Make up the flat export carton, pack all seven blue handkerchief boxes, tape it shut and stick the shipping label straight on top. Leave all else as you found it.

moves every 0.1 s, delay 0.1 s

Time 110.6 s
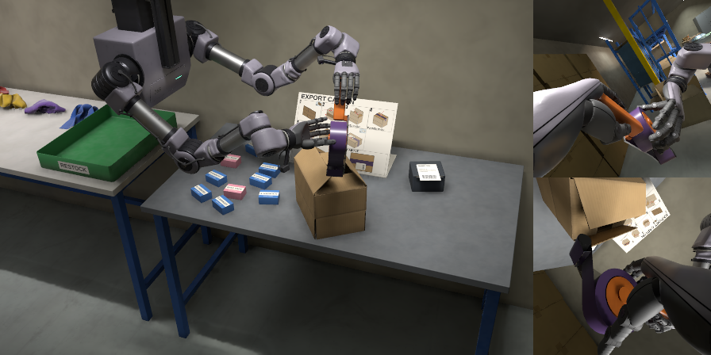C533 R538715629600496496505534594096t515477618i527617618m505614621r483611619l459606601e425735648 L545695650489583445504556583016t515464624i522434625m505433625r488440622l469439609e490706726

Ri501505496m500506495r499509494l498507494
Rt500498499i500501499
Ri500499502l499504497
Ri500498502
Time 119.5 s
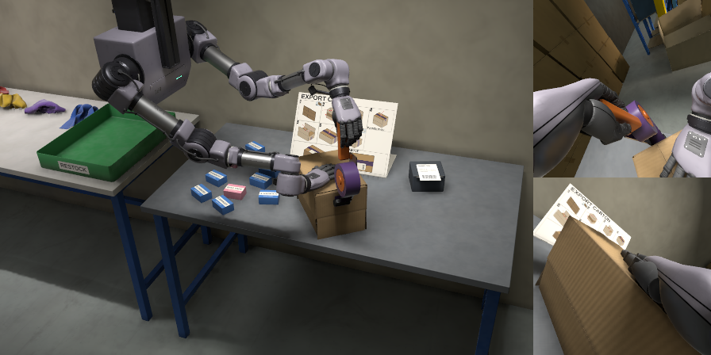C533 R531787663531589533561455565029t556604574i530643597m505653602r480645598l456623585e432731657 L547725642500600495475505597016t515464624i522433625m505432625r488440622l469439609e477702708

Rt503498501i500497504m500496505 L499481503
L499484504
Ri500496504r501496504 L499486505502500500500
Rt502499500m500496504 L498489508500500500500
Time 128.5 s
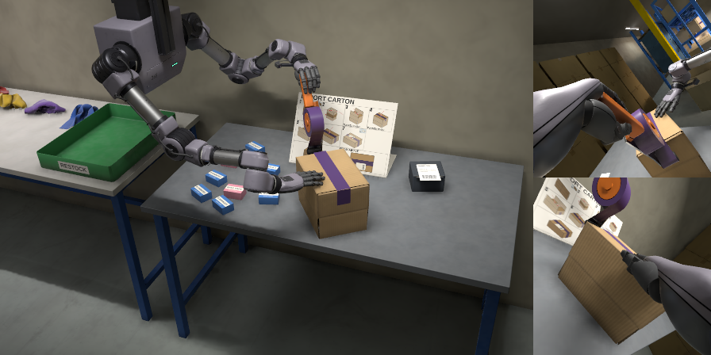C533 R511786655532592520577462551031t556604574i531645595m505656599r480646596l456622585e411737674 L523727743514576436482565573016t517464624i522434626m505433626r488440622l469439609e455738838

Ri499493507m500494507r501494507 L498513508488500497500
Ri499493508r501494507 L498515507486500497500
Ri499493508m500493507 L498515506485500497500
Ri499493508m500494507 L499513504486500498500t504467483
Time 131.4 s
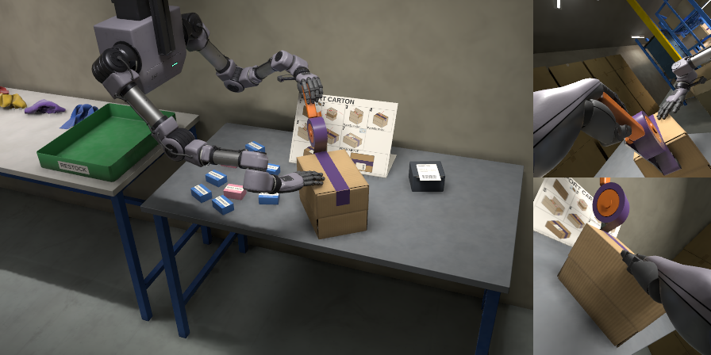C533 R511785655533592521577461550029t556604574i530643598m505654602r480644598l456622585e411738673 L526734736515571432482570569016t515467624i522436625m505435625r488440622l469439609e452745828

R493501501m500493508r501496505 L497479508508500502500
R491489500 L498468509509500502500
R488473498r500498503 L499456505506500502500
R486460496m500495505r500501499 L500452498
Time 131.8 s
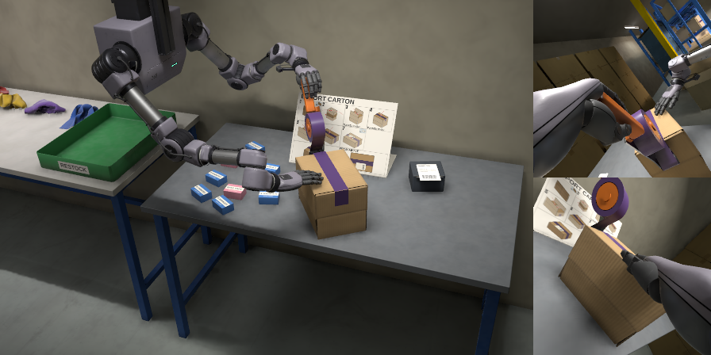C533 R509783655531593520578463551026t556604574i530639601m505651606r480641601l456622585e410739674 L524727739513579440481561577016t515466624i522435625m505434626r488440622l469439609e457742828

R478455492i501504496m500501499r500503496 L502457490
R470459491i501506494m500504495r500503496 L503467485
R470469493 L503479485
R477478495m500503496 L502486489
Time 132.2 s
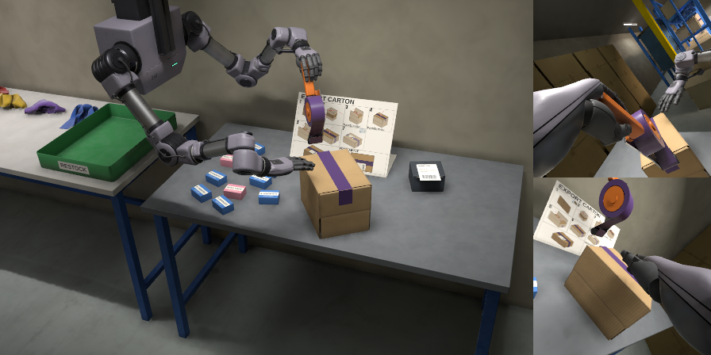C533 R500767652529594518578465551026t556604574i530641600m505648608r480643599l456622585e404743673 L525711737512580442480559578016t515465624i522435625m505434626r488440622l469439609e466738821

R487488498m500504496r500501499 L502493494
L501497498
hold
hold
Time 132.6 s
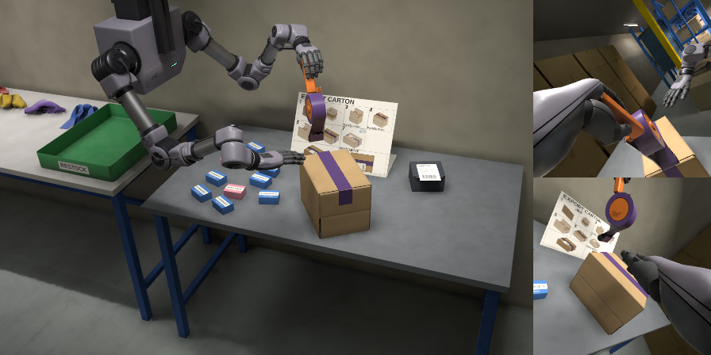C533 R494761651529594519579466552029t556604574i530643597m505654602r480645597l456622585e399745671 L526707733512580442480559578016t515465624i522435625m505434626r488440622l469439609e468738815

hold
hold
R500499499 L501499500m500511495
R501499498 L502499500
hold
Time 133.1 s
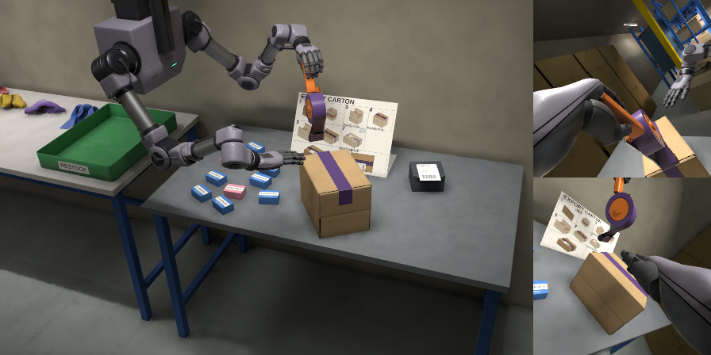C533 R494761651529594519579466552029t556604574i530643597m505654602r480645597l456622585e400745671 L526707734512580442480559578016t515465624i522435625m505434626r488440622l469439609e468738815

hold
L500499500
hold
Rt504498501m500500499
Rt522479510i500497502m500497501r500499501
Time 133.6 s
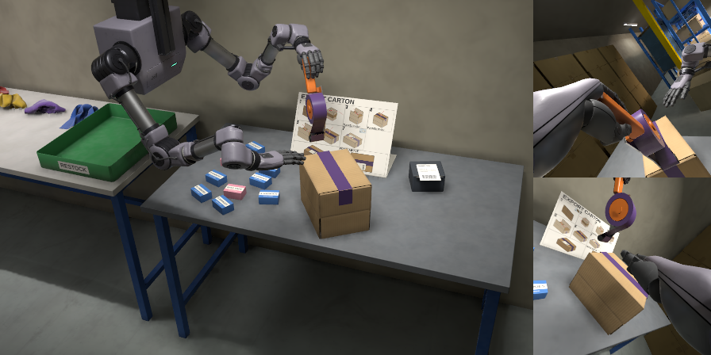C533 R494761650529594519578466552029t556604574i530643597m505654602r480645597l456622585e400744671 L526707733512580442480560578016t515465624i522435625m505434625r488440622l469439609e468738815

Rt527442529i499494504m500491503r500497502
Rt501406540i499493504m500485503r500495502l500502498
Rt452389527i499493504m500486500r501491503l499502497
Rt439414507m500493499r501495501l499502497
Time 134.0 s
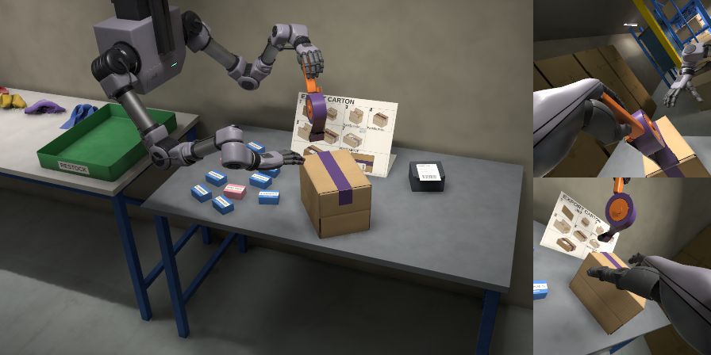C533 R494761650529594519578466552092t577531611i529636602m505640606r480640600l455624584e400744671 L526707733512580442480560578016t515465624i522435625m505434625r488440622l469439609e468738815

Rt453455493m500496499
Rt479480490r500497500
Rt490492494
hold
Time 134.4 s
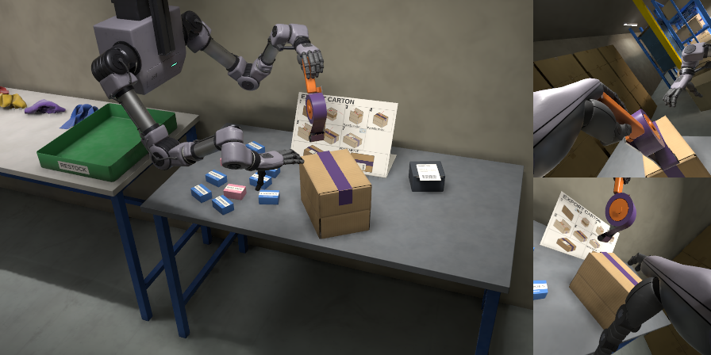C533 R494761650529594519578466552096t519465609i529633604m505634605r481634601l455625581e400744671 L526707733512580442480559578016t515465624i522435625m505434625r488440622l469439609e468738815

R501498500498499498500t497503502i500496504m500496504r500496504l501498503 L502499498
R502496500496497496500t499503502i499495505m500495505r501495505l501497505 L505498496
R504492501492493492500t500504503i499495505m500495505 L509497492498500500500
R507486501487490487500t500501500m500497502r501495504l501497504 L514496488
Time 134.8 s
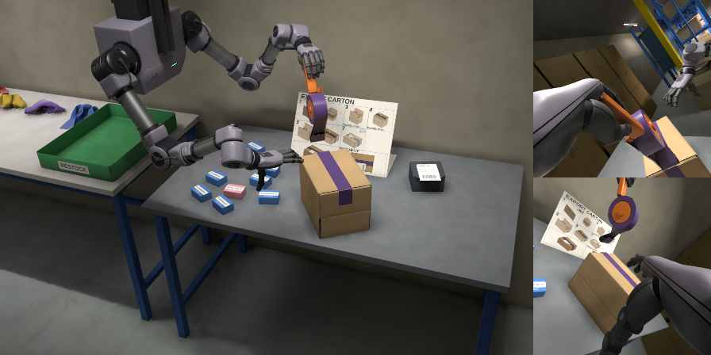C533 R495760650532593516576465555096t515465609i529629608m505630609r481629605l456623585e400745671 L527707732512580442480560578016t515465624i522435625m505434625r488440622l469439609e468738813

R508483501483487484500t500506504i500496502m500498501l501497504 L516495483497501500500
R509481502481486482500t500500499i500498502m500498502r500500501l500499501 L516494479497501500500
R509480503480486481500t500502502i500498502m500499501r500500501l500499502 L514493477497501500500
R509478503479487481500t499509506i500494504m500496502 L513492475497502500500
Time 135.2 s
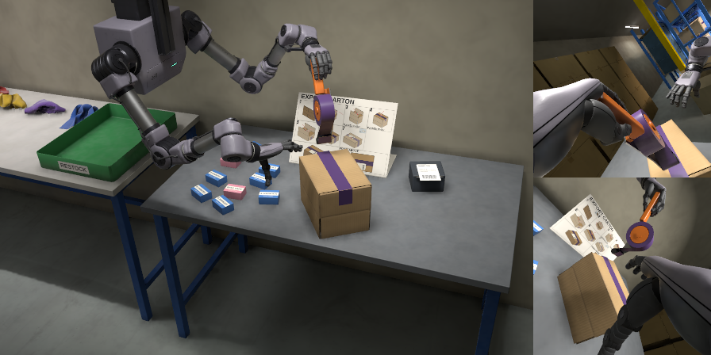C533 R499752651552586502555465576096t515468611i528625611m505627612r482626608l456620589e400744672 L534706725511579440481561577016t515465624i522435625m505434625r488440622l469439609e471736803

R508478503479487481500t500501500i500499500m500499500 L510492473497503500500
R508476503479487481500t500498498 L508492471497503499500
R507476503479488481500m500501500 L505491470498504499500
R507475504479489480500 L503491469498505500500
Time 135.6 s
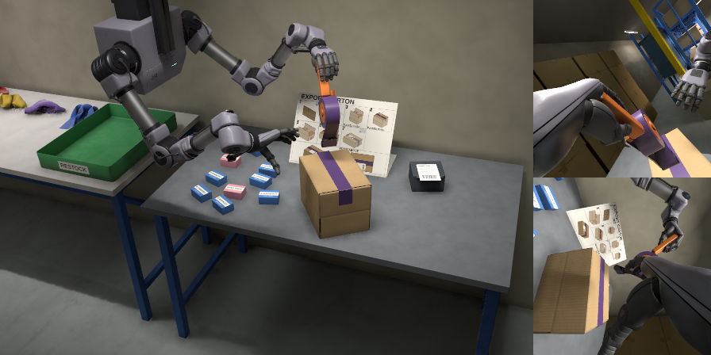C533 R503742652574567491531479593096t515470612i528624612m505625612r482626609l456619589e401745673 L538703714508577437484563576016t515465624i522435625m505434625r488440622l469439609e474733789

R506475505479489480500 L501490468498505500500
R505474505478489481500 L499489466498505499500
R505473506477490480500 L496488464499506499500
R505472506478491480500 L493488464499507499500
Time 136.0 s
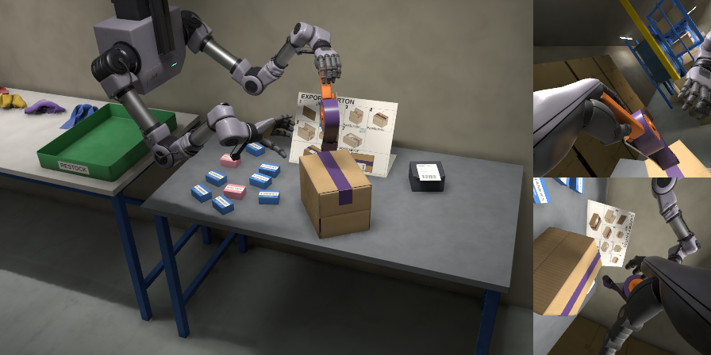C533 R506729654593535487511506599096t515469611i528624611m505626612r482626609l456619589e402745675 L538699698503577436491564576016t515465624i522435625m505434625r488440622l469439609e476725772

R503473507479491481500 L490488465500507498500
R502474507479491482500 L489488466500507498500
R501477506482493484500 L489489471499506499500
R501483504488496488500 L492491479499504499500
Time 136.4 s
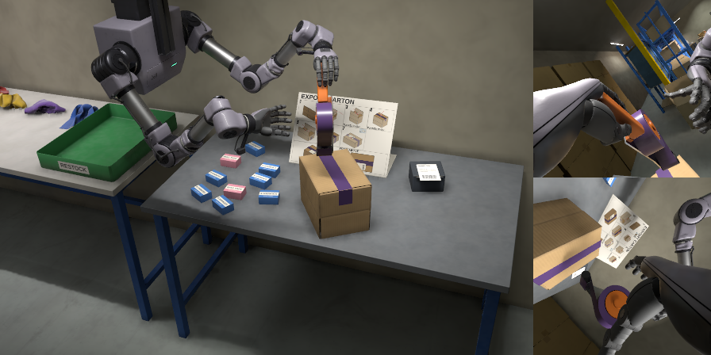C533 R507719657599510492505529595096t515469611i528624611m505626612r482626609l456619589e402745676 L534695686498578437499563578016t515465624i522435625m505434625r488440622l469439609e476718763

R500490503493497493500 L495495488
R500497501497499497500 L498497495
L500498499499500500500
hold
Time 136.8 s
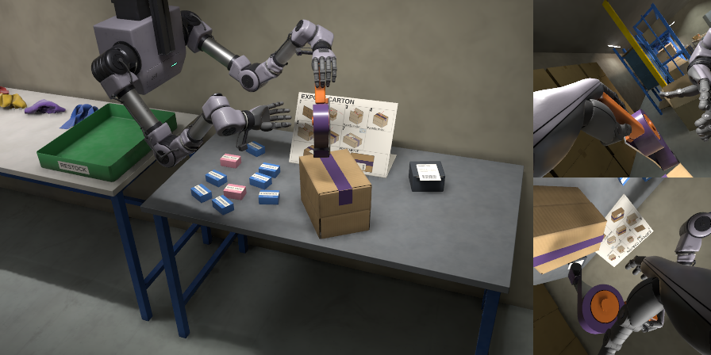C533 R507715658600500494505538593096t515469611i528624611m505625612r482626609l456619589e402745676 L532694681497578437502563578016t515465624i522435625m505434625r488440622l469439609e475715758

hold
R509500499500499500500
R518501498
R528501497
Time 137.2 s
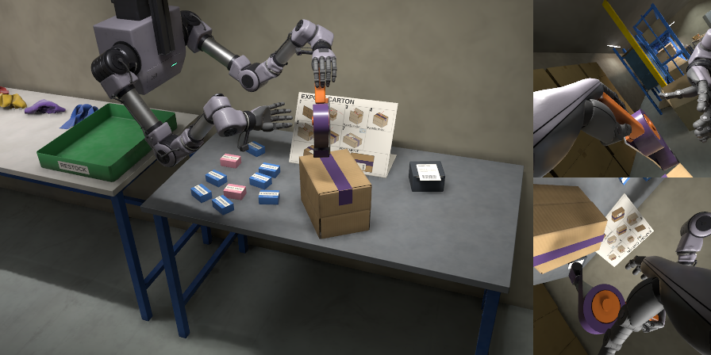C533 R509715657600500495505538593096t515469611i528624611m505625612r482626609l456619589e403745676 L532694681497578437502563578016t515465624i522435625m505434625r488440622l469439609e475715758

R533501497500499499500
R535501497
R532500497
R526500498
